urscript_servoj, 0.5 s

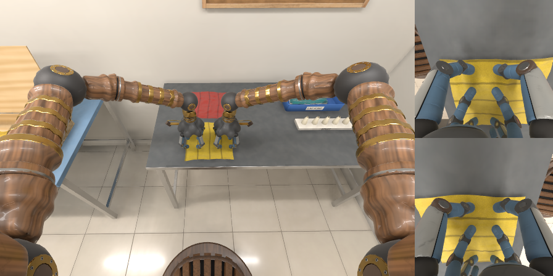R joints 24 90 -122 89 90 -57 -70, 699 -95 861, 0 0 -100, -71 71 0, 59, tips 0 -40 179, 39 0 178, 0 39 179, -39 0 179. L joints 23 88 -120 88 89 -59 -70, 699 81 861, 0 0 -100, 71 71 0, 60, tips 0 40 179, 39 0 179, 0 -40 179, -40 0 179. Torso joints 413. Base. Head 0 52. Camera 115 0 1650, 61 0 -79, 0 -100 0
servoj([0.4232, 1.5683, -2.1340, 1.5466, 1.5743, -1.0002, -1.2282]) # right
rq_move(178) # right
set_thumb([0.000, -0.040, 0.179]) # right
set_index([0.039, 0.000, 0.178]) # right
set_middle([0.000, 0.039, 0.179]) # right
set_ring([-0.039, 0.000, 0.179]) # right
servoj([0.4084, 1.5436, -2.1031, 1.5321, 1.5564, -1.0337, -1.2207]) # left
rq_move(177) # left
set_thumb([0.000, 0.040, 0.179]) # left
set_index([0.039, 0.000, 0.179]) # left
set_middle([0.000, -0.040, 0.179]) # left
set_ring([-0.040, 0.000, 0.179]) # left
set_torso([0.413])
set_base([0.000, 0.000, 0.0000])
set_head([0.0021, 0.9086])

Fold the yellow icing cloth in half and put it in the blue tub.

servoj([0.4244, 1.5770, -2.1331, 1.5527, 1.5806, -1.0005, -1.2275]) # right
rq_move(177) # right
set_index([0.040, 0.000, 0.178]) # right
set_middle([0.000, 0.040, 0.179]) # right
set_ring([-0.040, 0.000, 0.179]) # right
servoj([0.4088, 1.5510, -2.1023, 1.5368, 1.5622, -1.0351, -1.2200]) # left
set_thumb([0.000, 0.039, 0.178]) # left
set_index([0.040, 0.000, 0.179]) # left
set_torso([0.403])
set_base([0.000, 0.000, 0.0002])
